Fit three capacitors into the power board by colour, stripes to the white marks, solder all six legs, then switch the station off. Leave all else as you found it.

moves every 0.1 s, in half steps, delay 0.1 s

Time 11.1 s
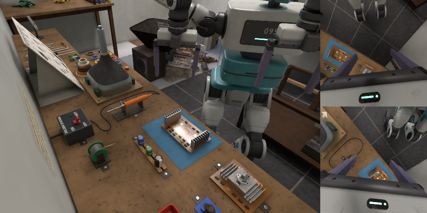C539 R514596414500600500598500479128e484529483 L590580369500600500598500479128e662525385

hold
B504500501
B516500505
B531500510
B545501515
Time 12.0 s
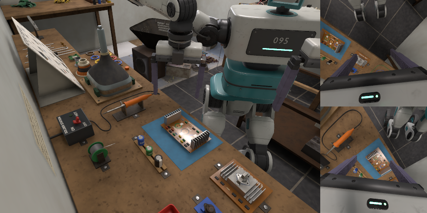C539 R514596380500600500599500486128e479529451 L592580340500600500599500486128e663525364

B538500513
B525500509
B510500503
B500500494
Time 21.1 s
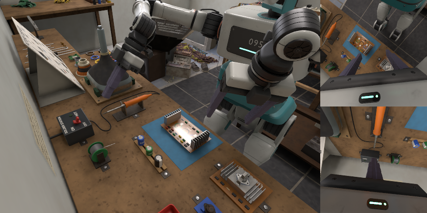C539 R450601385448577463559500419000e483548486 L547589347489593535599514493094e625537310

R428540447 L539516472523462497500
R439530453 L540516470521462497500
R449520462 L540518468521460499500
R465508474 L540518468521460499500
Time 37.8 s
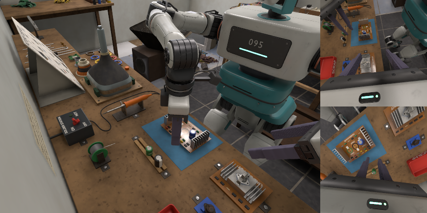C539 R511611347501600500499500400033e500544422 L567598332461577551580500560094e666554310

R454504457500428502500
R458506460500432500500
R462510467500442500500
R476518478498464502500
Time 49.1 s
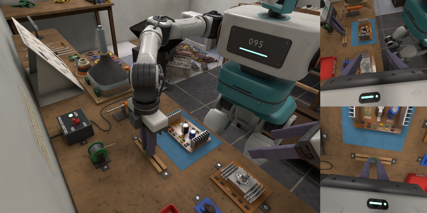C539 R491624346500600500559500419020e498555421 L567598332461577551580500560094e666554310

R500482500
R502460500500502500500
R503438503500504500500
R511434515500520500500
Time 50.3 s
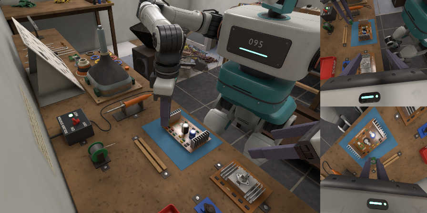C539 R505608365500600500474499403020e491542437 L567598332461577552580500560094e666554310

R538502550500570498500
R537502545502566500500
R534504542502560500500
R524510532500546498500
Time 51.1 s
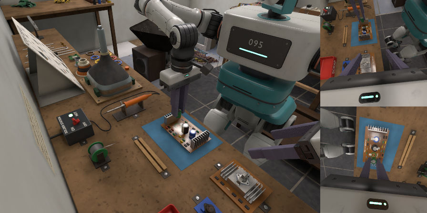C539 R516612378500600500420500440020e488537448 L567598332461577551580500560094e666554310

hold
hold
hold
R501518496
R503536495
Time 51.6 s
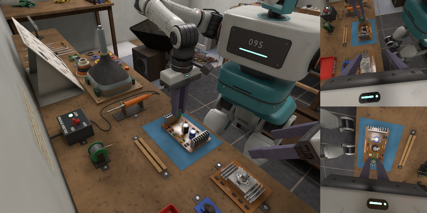C539 R516612378500600500420500440020e488537448 L567598332461577551580500560094e666554310

R505544497
R502538498
R500528498
R500518498
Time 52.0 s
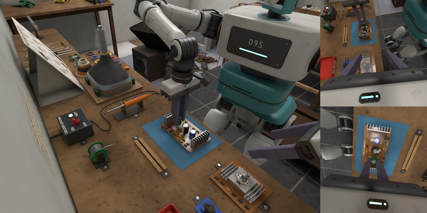C539 R517621378500600500420500440020e488541446 L567598332461577551580500560094e666554310

R500514500
R500516500
R500520500
R500524500
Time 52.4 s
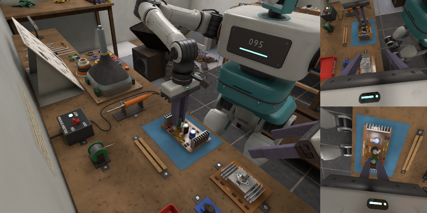C539 R517622377500600500420500440020e487542445 L567598332461577551580500560094e666554310

R500526502
R498522502
R498516502
R498514502e500498498
R498512502
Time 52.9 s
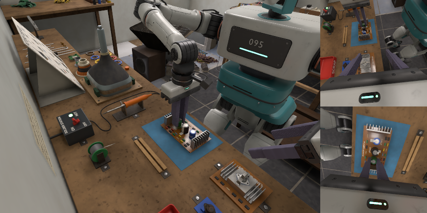C539 R517622377500600499420500440020e487542445 L567598332461577551580500560094e666554310

R498510502
hold
hold
R500500500500500500500
hold
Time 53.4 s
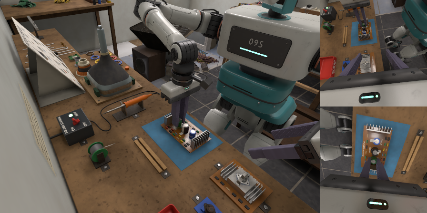C539 R517622377500600499420500440020e487541445 L567598332461577551580500560094e666554310

hold
hold
R498500500500500500513
hold
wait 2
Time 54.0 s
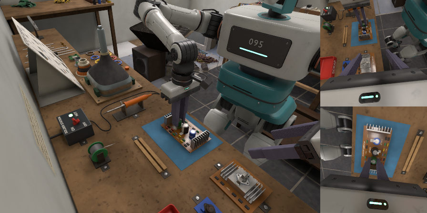C539 R517622377500600499420500440020e487541445 L567598332461577551580500560094e666554310

hold
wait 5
R500496502
R500484500
R500472498
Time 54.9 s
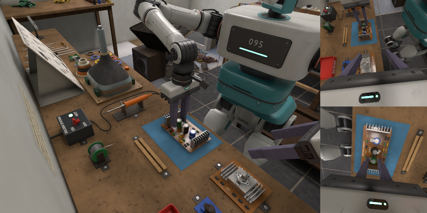C539 R517622377500600499420500440033e487541446 L567598332461577551580500560094e666554310

R502474498502500500500
R500480498
R500490498
hold
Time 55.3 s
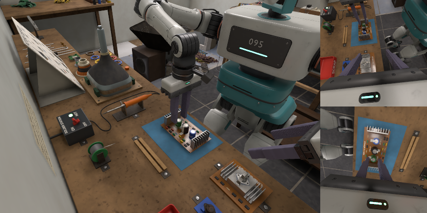C539 R517617377500600500420500440033e488539445 L567598332461577551580500560094e666554310

R500500502
hold
R500500500500500500467
hold
hold
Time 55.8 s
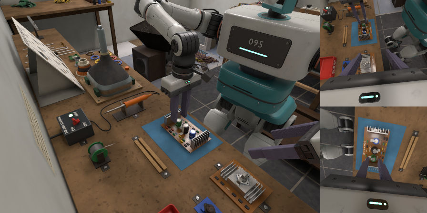C539 R517616377500600500420500440033e488539446 L567598332461577551580500560094e666554310

hold
hold
hold
hold
R500504500
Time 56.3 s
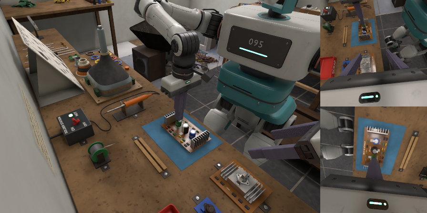C539 R517616377500600500420500440000e488539446 L567598332461577551580500560094e666554310

R500510502
R502516502
R500516500
R498516500
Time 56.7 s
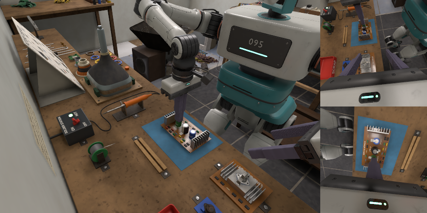C539 R517619377500600500420500440000e488540445 L567598332461577551580500560094e666554310

R498522500
R498528498
R498534498
R498538498
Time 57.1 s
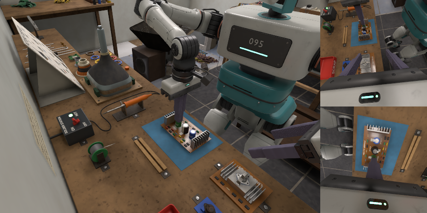C539 R517619377500600500420500440000e488540445 L567598332461577551580500560094e666554310

R498538498
R498540498
R498538498
R498528498
R501516496
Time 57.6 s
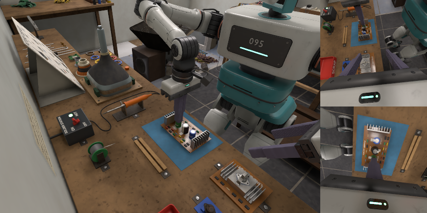C539 R517620378500600500420499440000e488541445 L567598332461577551580501560094e666554310

R501500496
R501484496
R501482496
R500490500
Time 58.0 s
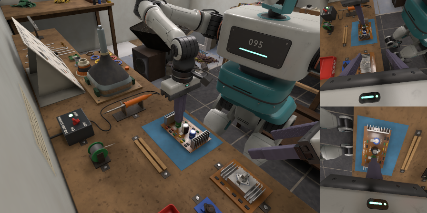C539 R517619377500600500420500440000e488540445 L567598332461577551580500560094e666554310

hold
hold
R500488500500500500533
R498476502
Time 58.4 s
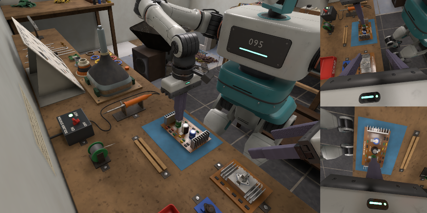C539 R517617377500600500420500440000e488540446 L567598332461577551580500560094e666554310

R490462508501490506500
R479456520501476513500e506468518
R462466530503460521500
R450484540504448528500
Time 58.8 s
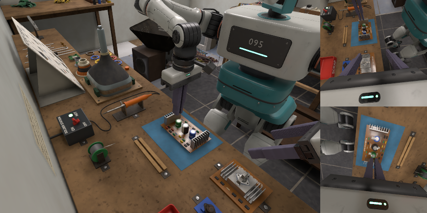C539 R514610379495600500426497433017e489535448 L567598332461577552580500560094e666554310

R447496543506442528500 L493504503
R445496545506442530500 L486508509
R447496543506442530500 L474514517
R448496542506442530500 L464518525
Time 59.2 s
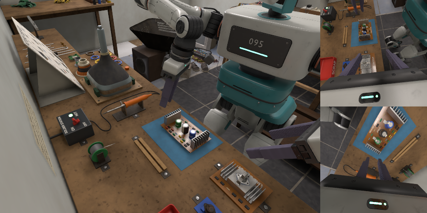C539 R503607388474597497461487409033e487533457 L565598333461577552580500560094e665554309

R448496540506442530500e494502570 L454524531
R448496540506442530500e497506579 L447528533
R450494538506442530500 L445528535
R452494539506442530500 L445528535
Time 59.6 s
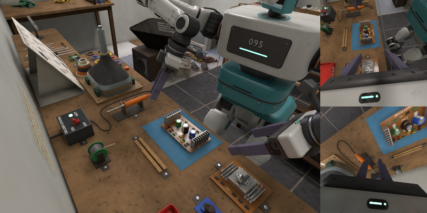C539 R492606397457589484508487401033e486534473 L556603339462577552580500560094e656553307

R453498537506444530500 L445528535
R454504533504448528500 L445528533
R459522517504462519500 L450526530e445496498
R469536503504480511500 L459522528
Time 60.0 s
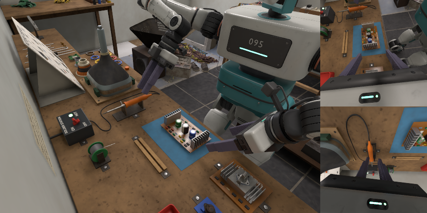C539 R481606405448579466550496414033e487544497 L543610347462577552580500560094e644553305

R480534496501492504500 L471514518
R489526495 L483508511
R495514497500500500500 L493504505
hold
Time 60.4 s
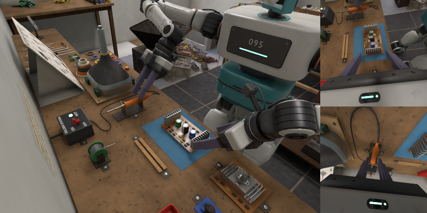C539 R476613405448577462559500419033e487550501 L537613351462577552580500560094e636553305

L500500500
hold
hold
R498504498 L500502502
R495508495 L497506503
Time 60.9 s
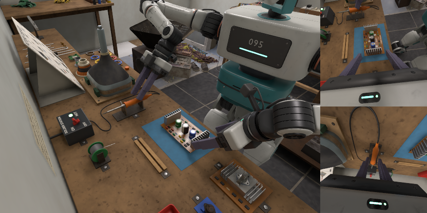C539 R476613405448577462559500419033e487550501 L536613351461577551580500560094e636553305

R490518492 L494512509
R487524487e493498484 L491518514
R485526486 L490524518
R484524488 L488526518
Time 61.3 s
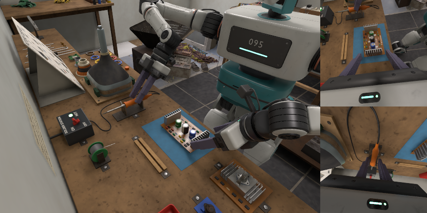C539 R474617403448577462559500419033e486550498 L535616353461577552580500560094e634553305

R488518491 L488524516
R491510494 L491520514
L494514509
R500502500 L495508505
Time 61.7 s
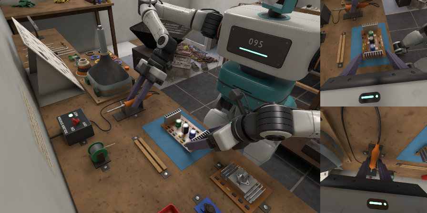C539 R471621401448577462559500419033e485550496 L533621357462577552580500560094e630555305

hold
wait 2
R500500500500500500467 L500500500500500500460
L500500500500500500460
L500500500500500500460
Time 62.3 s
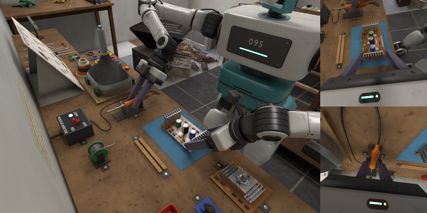C539 R471621401448577462559500419033e485551496 L532622357461577551580500560094e630555305

hold
L500500500500500500460
L500500500500500500490
R500498498 L500492500500500498490
R500492498 L500480500503498497490
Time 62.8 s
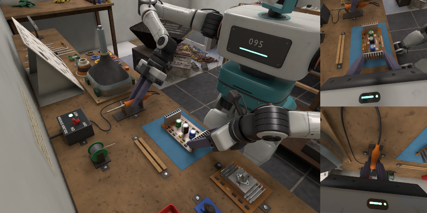C539 R471621401448577462559500419019e485551496 L532622358461577551580500560070e630555305

R500480500 L500460500510494492500
R500470500 L502438500520490484500
R502460498 L502432500528484476500
R503456497503500497500 L500444498536480467500e483490504
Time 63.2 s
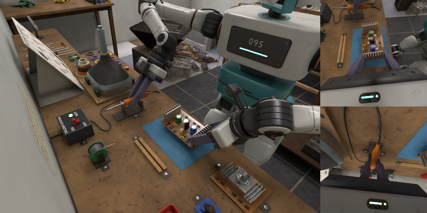C539 R471617401448577462559500419019e486549497 L532614358465576556577489563070e629553306

R506458491506498493500 L498458498539478464500
R510462484511498488500 L499466496539478464500
R515466477514498485500e499458459 L499470496541478464500
R519472471517498481500e499456449 L499472496541478464500
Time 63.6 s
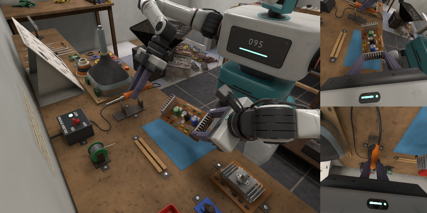C539 R473608399453581465559500420019e486544494 L532604357475566571559452565070e624553307

R521476470517498479500e498462444 L497474495539478464500
R524476468517496477500 L497472493539478464500
R524476468517496477500 L497474493541480464500
R522476468517496477500 L495476493541480464500
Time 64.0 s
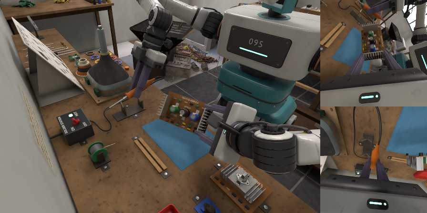C539 R477602392467591476561501421019e486536482 L532598356478549584530421554070e621556307

R522476468517498477500 L494476492539478464500
R522476468517498477500 L494474492539478464500
R520480468517498479500e504494462 L494474490539478464500e507514497
R516486465515496481500e510494426 L494476490539480462500e511512496
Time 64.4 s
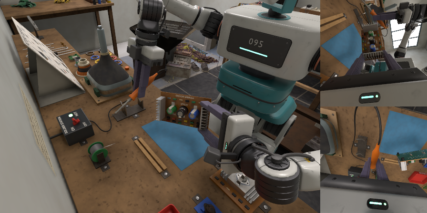C539 R482597385484598488563501422019e487532468 L531593354475529592497404529070e620561307

R509494461514496483500e513498425 L492476490539478464500e515512495
R503504460512498484500 L492476488541478464500
R496512464508500490500 L492476488541478464500
R493516468506500493500 L490476488539480464500
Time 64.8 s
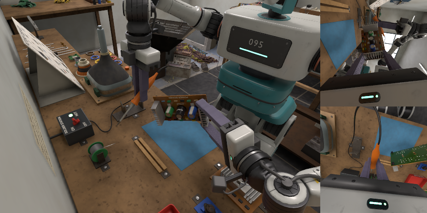C539 R484596377499600499565500424019e489532453 L529588352465509593467406497070e624563306

R494514474505500495500 L492478488538480466500
R494508482503500497500 L492480488536482469500
R496504491500500498500 L494484488528486474500
L495488493520490484500e517494498
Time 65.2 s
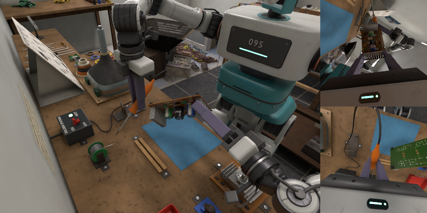C539 R483598371504600503565500424019e491535443 L527583349451494587446423465070e631565305

L497492497512494492500e508496500
R500498500
hold
hold
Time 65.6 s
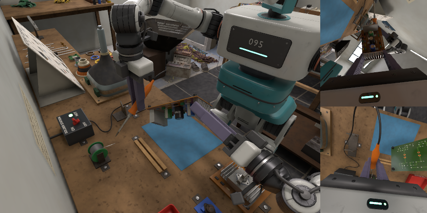C539 R483599371504600503565500424019e491535443 L526582348446491584442432455070e633565304

R494508492
R487516485
R484522480502500498500
R487522477
